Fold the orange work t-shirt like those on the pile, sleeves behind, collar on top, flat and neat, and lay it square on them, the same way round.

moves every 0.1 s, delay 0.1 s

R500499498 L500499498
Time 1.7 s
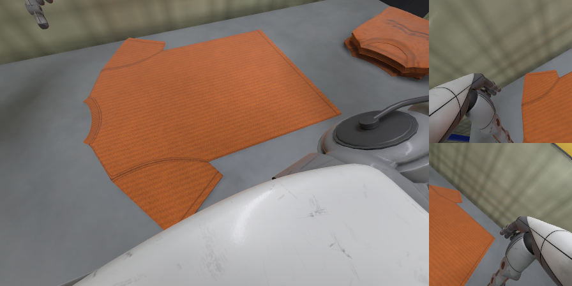C560 R567524388500600500452500588104t509490633i525612635m507613635r489613631e626494293 L410543364500600500548500412104t509510633i525388635m506387635r489387631e369522275 E471559

E490492
E465472
E431445
E401421
E387410
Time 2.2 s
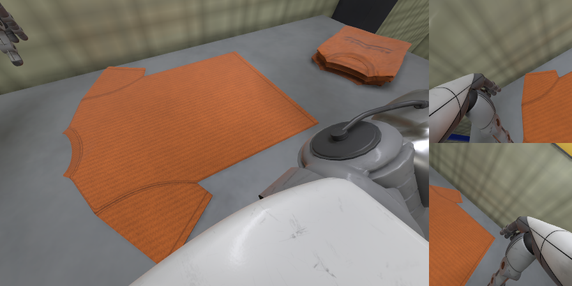C552 R542526395500600500438500579104t509490633i525612635m507613635r489613631e615496311 L390544345500600500562500421104t509510633i525388635m506387635r489387631e365524250 E461552

E391414
E416433
hold
hold
hold
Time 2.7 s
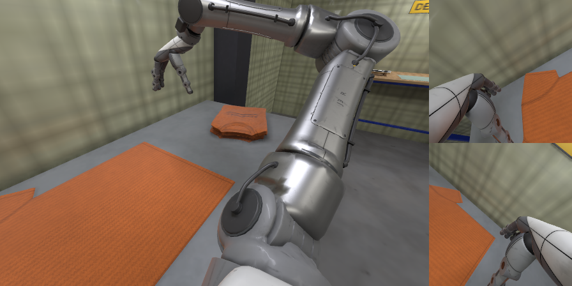C531 R466532392500600500410500543104t509490633i525612635m507613635r489613631e569503350 L353551280500600500590500457104t509510633i525388635m506387635r489387631e372531184 E435531

hold
L500499499
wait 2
B500498499
B499490496
B497477491
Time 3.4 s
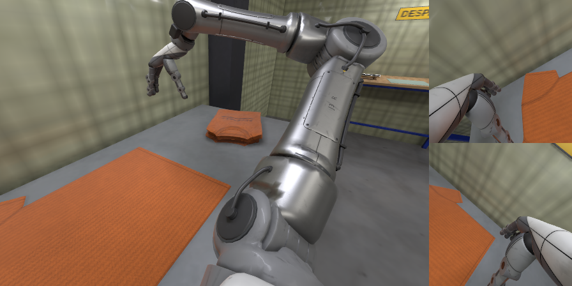C530 R463533391500600500409500542104t509490633i525612635m507613635r489613631e567503351 L352551278500600500591500458104t509510633i525388635m506387635r489387631e373531182 E434530

B495463486
B493452481
B492444478
B492440476
B492440476
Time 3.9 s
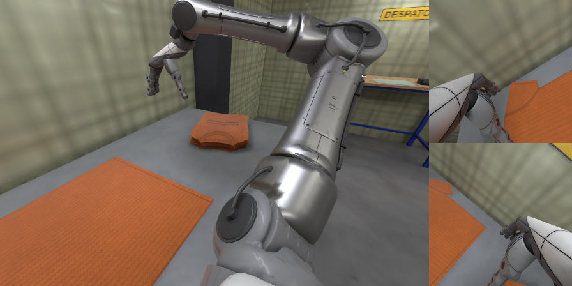C530 R464533392500600500409500542104t509490633i525612635m507613635r489613631e567503351 L352551278500600500591500458104t509510633i525388635m506387635r489387631e373531182 E434530

B492443477
B493450480
B494460484
B496472489
B498486494
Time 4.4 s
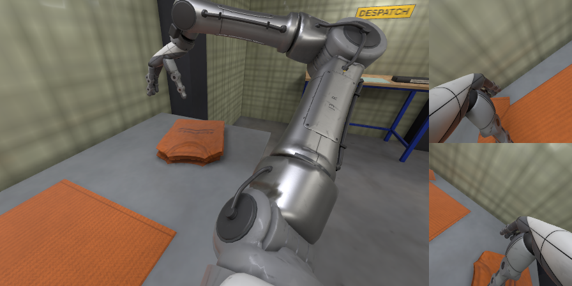C530 R463533391500600499409500542104t509490633i525612635m507613635r489613631e566503350 L352551277500600499591500458104t509510633i525388635m506387635r489387631e372531181 E434530

hold
hold
hold
hold
L502499501
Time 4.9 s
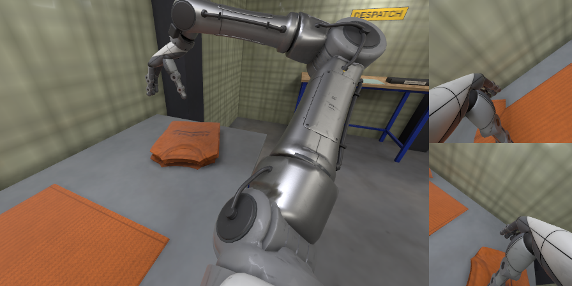C530 R463532391500600500409500542104t509490633i525612635m507613635r489613631e567503351 L352551278500600500591500458104t509510633i525388635m506387635r489387631e373531182 E434530

E511502
R500498497 E536506
E569512
E602519
E629524
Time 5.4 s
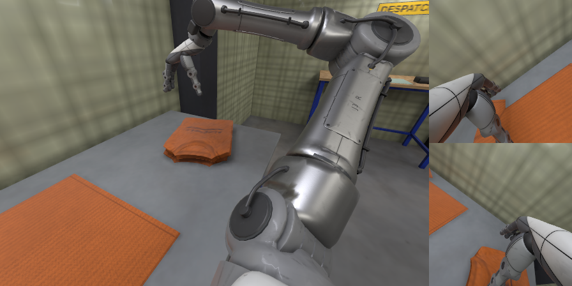C531 R482532395500600500415500552104t509490633i525612635m507613635r489613631e580503343 L358551295500600500585500448104t509510633i525388635m506387635r489387631e368530197 E441531

E645526
E649527
E640525
E619522
E588516
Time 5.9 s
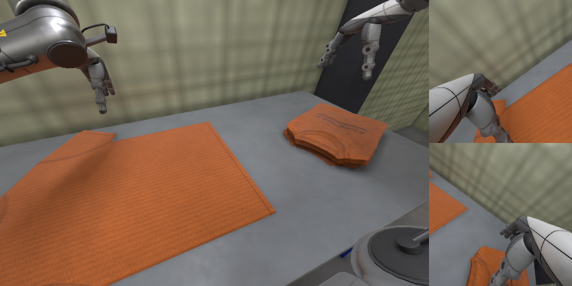C539 R596530366500600500470500596104t509490633i525612635m507613635r489613631e635500262 L437548374500600500530500404104t509510633i525388635m506387635r489387631e379528294 E482539

E552510
hold
hold
hold
hold
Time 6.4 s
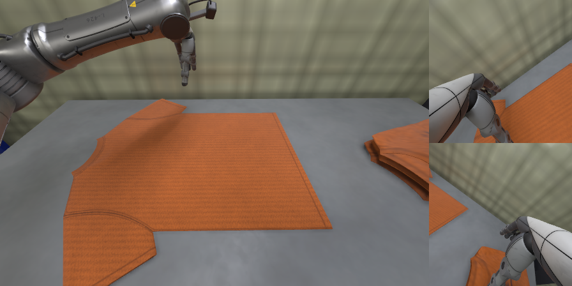C542 R632529331500600500501500600104t509490633i525612635m507613635r489613631e637499221 L482547387500600500499500400104t509510633i525388635m506387635r489387631e404527328 E500542

hold
hold
R492501508t500502501i500498501m500498500r500498500 L492500505t500498501i500502501m500502500r500502500
R484503519t501505501i500495501m500494500r500495500 L486502511t501495501i500505501m500506500r500506500
R476507530t501508501i500492501m500491500r500491500 L479505518t501492501i500509501m500509500r500509500
R473509535t502510500i500492499m500490500r500490500 L476506521t502490500i500508499m500510500r500510500
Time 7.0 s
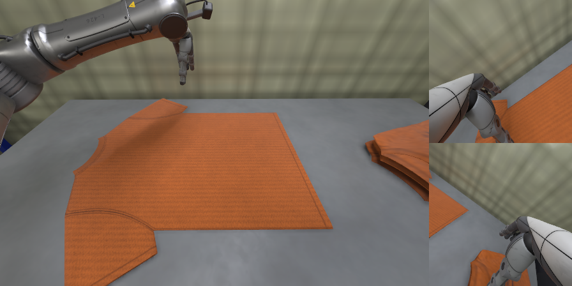C542 R628530337500600500501500600098t509494634i525606637m506609635r489610631e640501225 L479548390500600500499500400098t509506634i525393637m506391635r489391631e403528329 E500542

R472512536t502510500m500489500r500489500e530571578 L475506522t502490500m500511500r500510500
R471513536t502509500m500489500r500489500e519571582 L476507522t502491500m500511500r500511500
R469513536t501509500i500497499m500489500r500489500 L477509521t501491500i500503499m500511500r500511500
R466513535t501504500i500493500m500495500r500495500 L476509520t501496500i500507500m500505500r500505500
R466515534t501503500i500494500m500496500r500496500 L476510519t501497500m500504500r500504500
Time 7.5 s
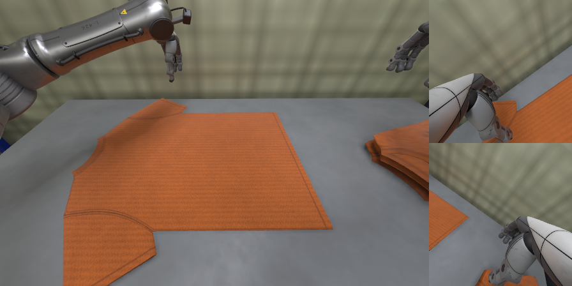C542 R614537356499600500501500600071t512508634i525599635m506592635r489592631e650529259 L467553402500600499499499400071t512492634i525401635m506408635r489408631e398531327 E500542

R467517533t501503500i500495500 L478511519t501497500i500505500
R468519532t500499500i500499500m500499500 L480512520t500501500i500501500m500501500
R469520531t500507500i500495500m500498500 L481513519t500494500i500504500m500502500
R468521530t500501500i500498500m500499500 L481514518t500499500i500502500m500501500
R468521528t500502500 L482514518t500498500
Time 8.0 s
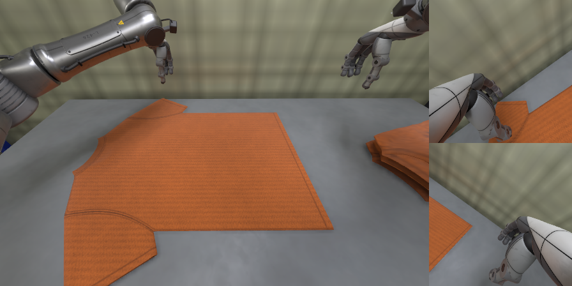C542 R598547374500600499501501600062t512512634i525591635m506589635r489590631e643540284 L457559413500600499499499400062t512488634i525408635m506411635r489410631e397535326 E500542

R468522528i500499500m500501500 L483515517i500501500m500499500
R468524527 L485516516
R467525526 L486516516
R467525524 L487517516e505508503
R468527523 L488518514e505507503
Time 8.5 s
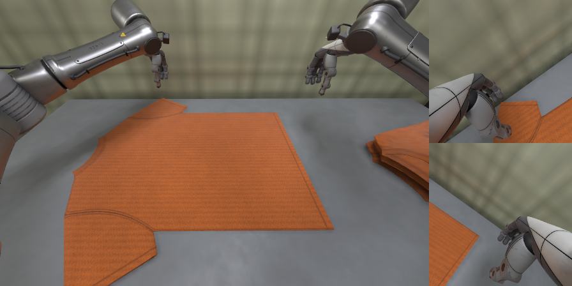C542 R581559389500600499501501600061t512512634i525590635m506590635r489590631e633548301 L449568422500600499499499400061t512488634i525410635m506410635r489410631e397540327 E500542

R469530521 L489519513
R470532520 L490520512
R470532518 L491521512
R473531515 L493520510
R476528512 L495518508
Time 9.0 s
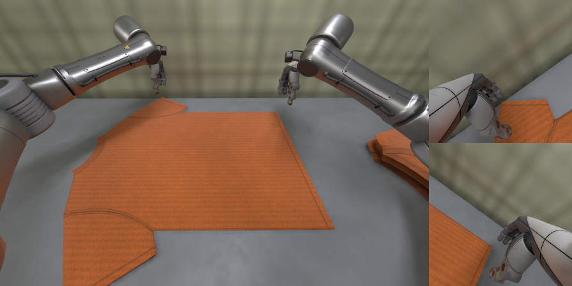C542 R565575400500600499501501600061t512512634i525590635m506590635r489590631e621557312 L444578430500600499499499400061t512488634i525410635m506410635r489410631e399544328 E500542

R482522509 L497514505
R487516505 L497509503
R493508502 L498505501
hold
hold
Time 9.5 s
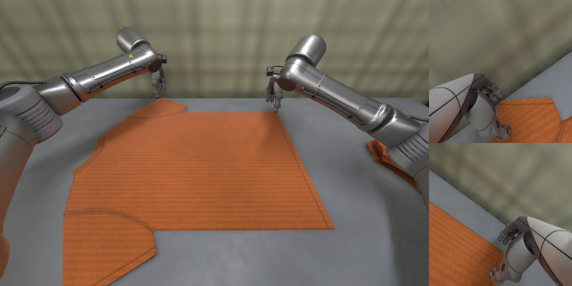C542 R558584404500600500501500600061t512512634i525590635m506590635r489590631e615563316 L443584433500600500499500400061t512488634i525410635m506410635r489410631e401548329 E500542

hold
hold
hold
R501498498 L500498498
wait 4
R500502499 L501502499
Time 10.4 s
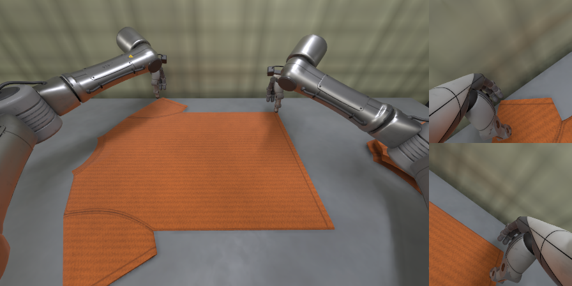C542 R558584404500600500501500600061t512512634i525590635m506590635r489590631e615563316 L443584432500600500499500400061t512488634i524410635m506410635r489410631e401548329 E500542

R500506499e500501499 L501506498
R500511498 L501511498
R500512498 L501512499
R500513498 L502513499
R501513499 L502513499
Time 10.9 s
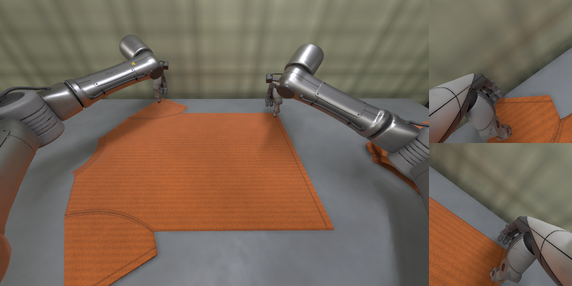C542 R558590404500600500501500600061t512512634i525590635m506590635r489590631e616566315 L443590432500600500499500400061t512488634i525410635m506410635r489410631e401551329 E500542

R501512499 L502513499
R500511499 L501510499
R500509498 L501508499
R500506498 L500505499
L500502499
